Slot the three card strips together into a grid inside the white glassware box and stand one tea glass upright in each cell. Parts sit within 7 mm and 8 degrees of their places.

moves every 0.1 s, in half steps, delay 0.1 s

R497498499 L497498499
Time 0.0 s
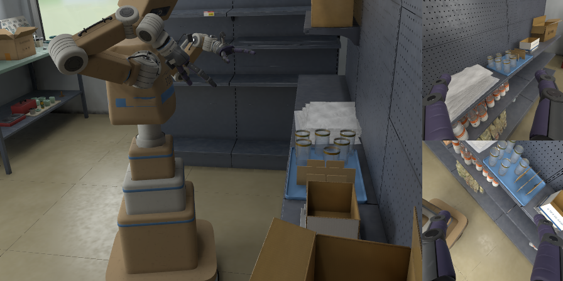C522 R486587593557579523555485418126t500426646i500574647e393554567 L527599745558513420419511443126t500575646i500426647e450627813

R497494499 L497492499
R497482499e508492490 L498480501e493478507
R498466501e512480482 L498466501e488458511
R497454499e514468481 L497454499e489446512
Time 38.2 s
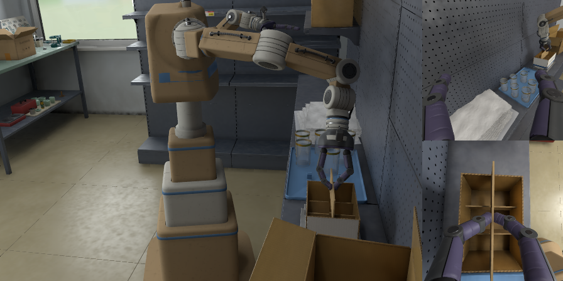C522 R574639510485587453403496523000t500493645i500506646e537554548 L572571719558513420419511442126t500575646i500426647e489593792

hold
R498498501
R498502501
R496504501
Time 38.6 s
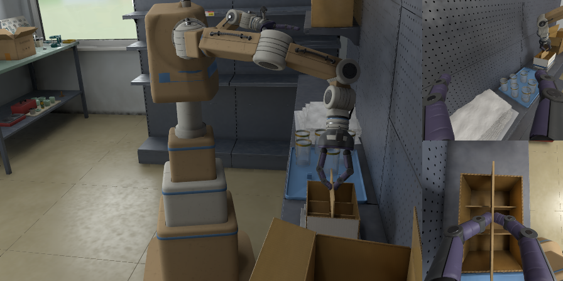C522 R574639510485587453403496523000t500493645i500506646e538555548 L572571719558513420419511442126t500575646i500426647e489593792

R496506501
R498508501
R498508501
R497508502
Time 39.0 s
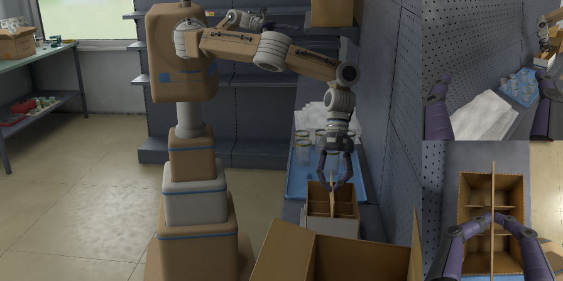C522 R574641510485587453403496523000t500493645i500506646e538556548 L572571719558513420419511442126t500575646i500426647e489593792

R496508501
R497508499
R498508501
R497510502
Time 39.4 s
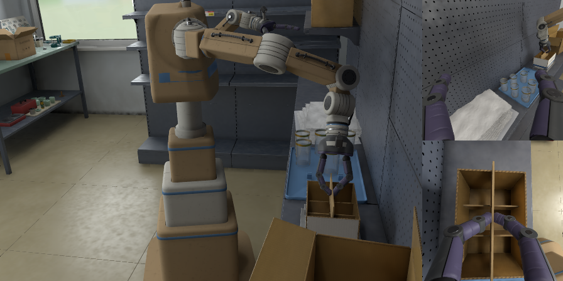C522 R574644509485587453403496523000t500493645i500506646e538558549 L572571719558513420419511442126t500575646i500426647e489593792

R497510502
R497508499
R497508499
R496508501
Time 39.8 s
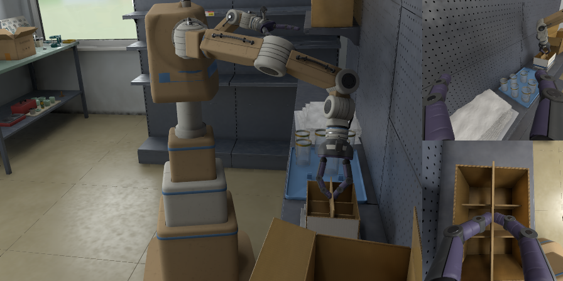C522 R574646509485587453403496523000t500493645i500506646e539560550 L572571719558513420419511442126t500575646i500426647e489593792

R497508502
R497508502
R497508502
R497508499
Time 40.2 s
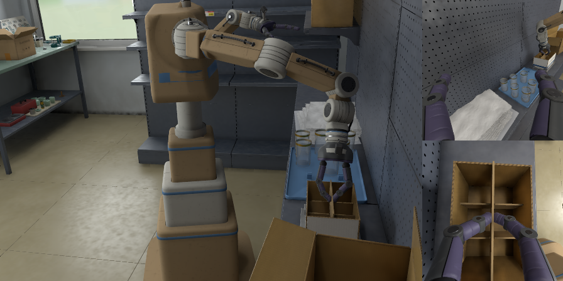C522 R574649510485587453403496523000t500493645i500506646e539561551 L572571719558513420419511442126t500575646i500426647e489593792

R497510499
R497510502
R497508502
R496508501
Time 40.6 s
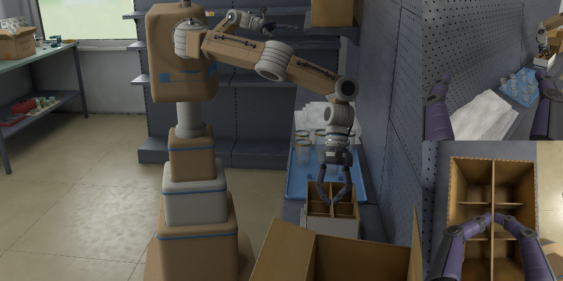C522 R574651510485587453403496523000t500493645i500506646e540563552 L572571719558513420419511442126t500575646i500426647e489593792

R496508501
R498508501
R498508501
R496508501
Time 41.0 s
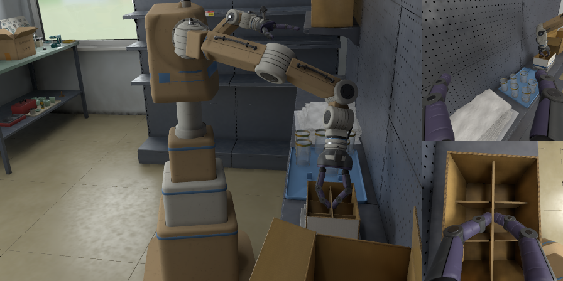C522 R574654510485587453403496523000t500493645i500506646e540565553 L572571719558513420419511442126t500575646i500426647e489593792

R496508501
R496508501
R497508502
R498508501
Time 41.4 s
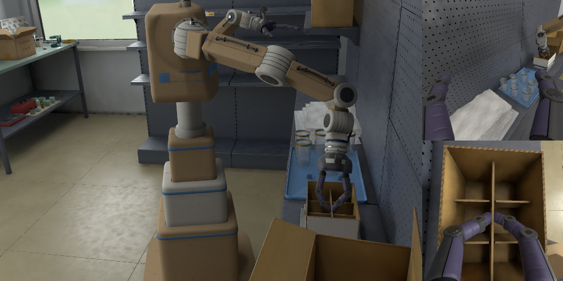C522 R573656510485587453403496523000t500493645i500506646e540567554 L572571719558513420419511442126t500575646i500426647e489593792

R498508501
R496508501
R496496501
hold
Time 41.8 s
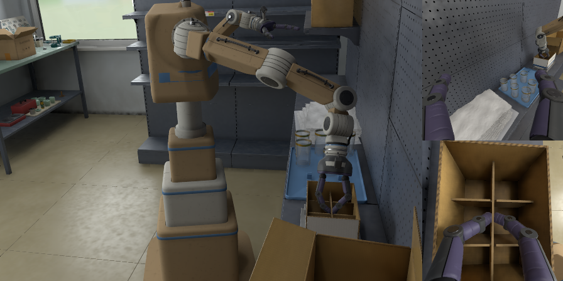C522 R574658510485587452403496523000t500493645i500506646e541569555 L572571719558513420419511442126t500575646i500426647e489593792

hold
hold
hold
hold
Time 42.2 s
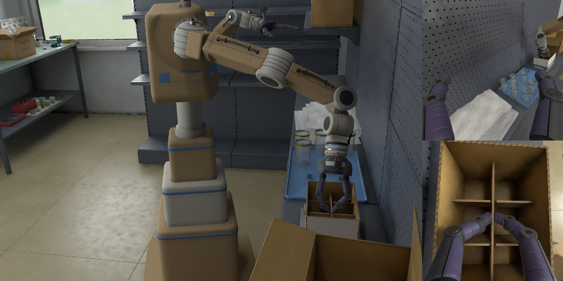C522 R574658510485587453403496523000t500493645i500506646e541568555 L572571719558513420419511442126t500575646i500426647e489593792

Rt500520489i500471482
Rt500510495i500485493
Rt500499500i500500501
Rt500498500i500502500
Rt500496500i500504500
Rt500494500i500507499
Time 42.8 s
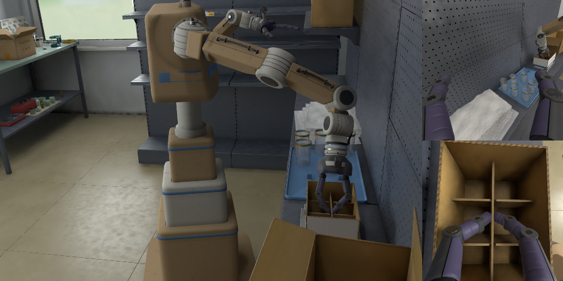C522 R574658510485587453403496523001t500490645i500508646e541568555 L572571719558513420419511442126t500575646i500426647e489593792

Rt500493501i500507500
Rt500497501
Ri500502501
R497488502
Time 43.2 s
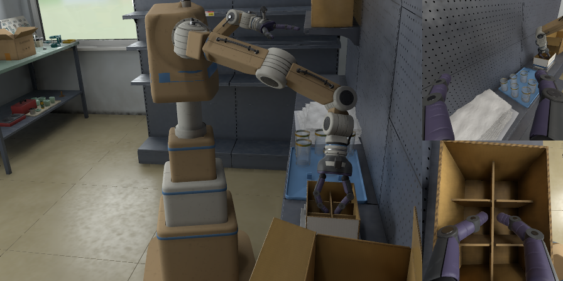C522 R574658510485587453403496523014t500484646i500515646e541568555 L572571719558513420419511442126t500575646i500426647e489593792

R496474501
R498448501t500499500
R497422502
R499418520500490500500
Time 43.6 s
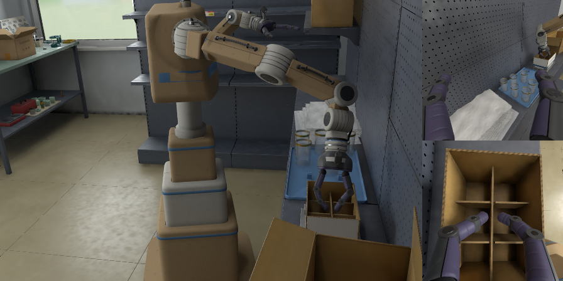C522 R574651510485587453403496523014t500484646i500515647e539561550 L572571719558513420419511442126t500575646i500426647e489593792

R502432542500476500500
R506456559500468500500
R509480566499464498500
R511494570499462498500e502478503 Le504498499
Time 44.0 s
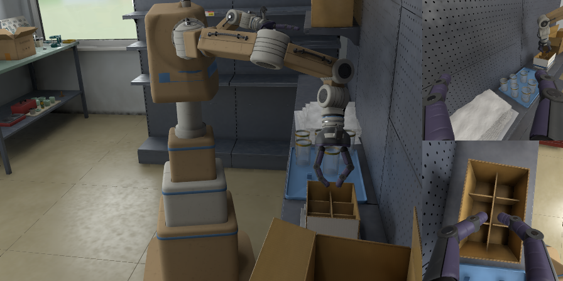C522 R576639519495587450400497505014t500484646i500515647e534552544 L572571719558513420419511443126t500575646i500426647e489593792

R511498570500462500500e506482508
R509498566500464500500e506490508
R509498566502464499500e506490508
R510498568502462499500
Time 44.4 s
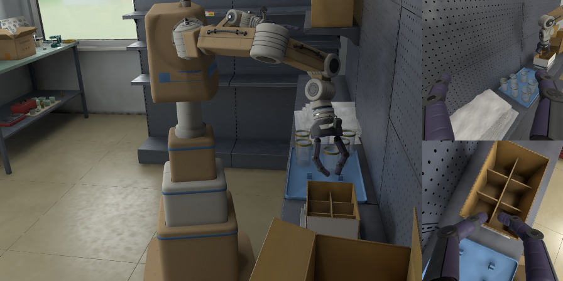C522 R579639533510586450403498477014t500484646i500515647e535548545 L572571719558513420419511443126t500575646i500426647e489593791

R510498568501462497500
R511498570501462497500
R511496565499462498500
R511496565500462500500
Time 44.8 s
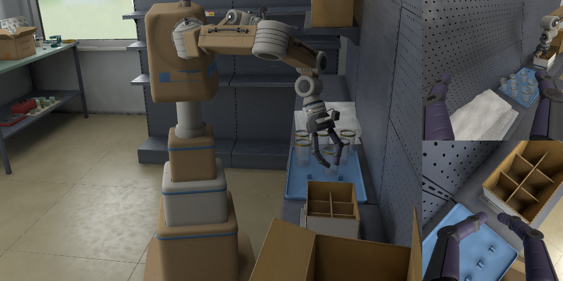C522 R582639548525586455413499450014t500484646i500515647e537548548 L572571719558513420419511442126t500575646i500426647e489593791

R511498565502462499500
R510498568501462497500
R511498565501462497500
R512498567501462497500
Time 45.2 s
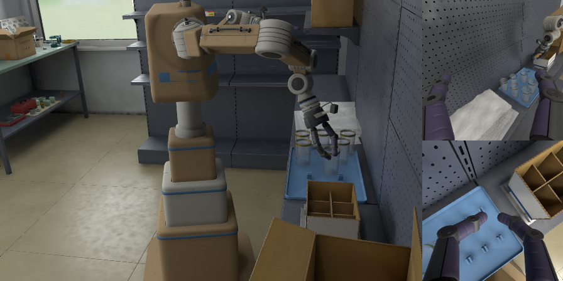C522 R585638563537585464430500428014t500484646i500515647e539548551 L572571719558513420419511442126t500575646i500426647e489593792

R512498567499462498500
R511498565499462498500
R511498565501462497500
R511498565502462499500
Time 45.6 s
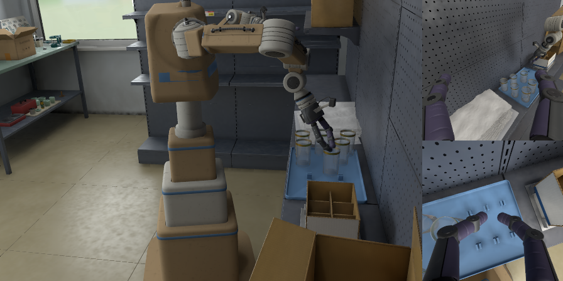C522 R589639577547585475453500412014t500484646i500515647e542548554 L572571719558513420419511442126t500575646i500426647e489593792

R511496565502462499500
R512496564501462497500
R511498563501462497500
R511504563501462497500
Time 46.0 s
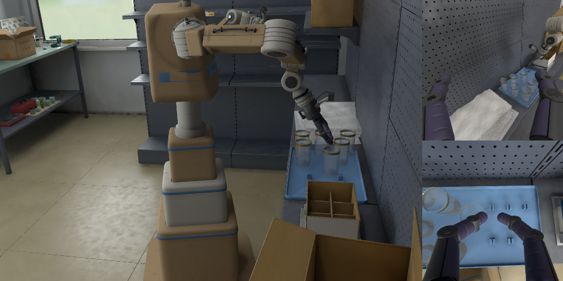C522 R592639592553584489480500402014t500484646i500515647e543549556 L572571719558513420419511442126t500575646i500426647e489593792

R512512560501464497500
R508526548502472499500
R503536525502484499500
R498532508
